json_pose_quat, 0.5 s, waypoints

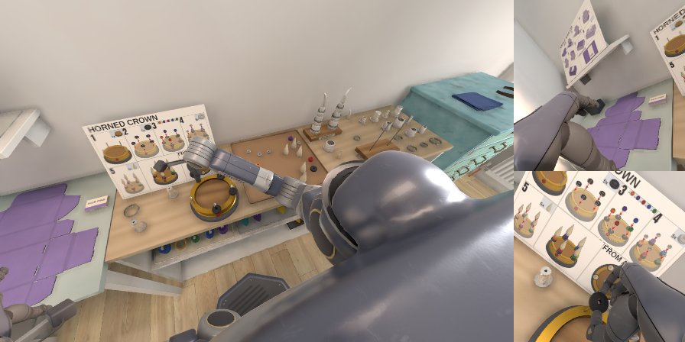R 550 -94 113, 2 11 -99, 99 -15 0, 16, tips 16 25 107, 17 68 108, 6 45 63, -10 43 56, -22 42 51. L 400 330 202, 54 17 -83, -79 -24 -56, 96, tips 15 12 123, 21 -106 124, 4 -106 125, -13 -107 122, -28 -104 102. Base. Head -37 52. Camera 93 -45 635, 50 -37 -78, -60 -80 0
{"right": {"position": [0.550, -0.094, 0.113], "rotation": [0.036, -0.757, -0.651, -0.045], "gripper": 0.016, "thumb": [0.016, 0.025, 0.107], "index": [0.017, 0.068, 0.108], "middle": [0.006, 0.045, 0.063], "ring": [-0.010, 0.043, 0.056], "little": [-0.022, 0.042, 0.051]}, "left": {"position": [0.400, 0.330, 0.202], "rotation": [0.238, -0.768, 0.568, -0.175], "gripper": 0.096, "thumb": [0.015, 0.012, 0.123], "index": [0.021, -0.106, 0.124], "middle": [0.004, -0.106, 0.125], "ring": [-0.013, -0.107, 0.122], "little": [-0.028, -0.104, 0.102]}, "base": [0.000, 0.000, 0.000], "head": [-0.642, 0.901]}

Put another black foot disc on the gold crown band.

{"right": {"position": [0.550, -0.094, 0.102], "gripper": 0.001, "thumb": [0.016, 0.030, 0.105], "index": [0.018, 0.060, 0.105], "ring": [-0.010, 0.044, 0.055]}, "left": {"position": [0.400, 0.329, 0.202]}}
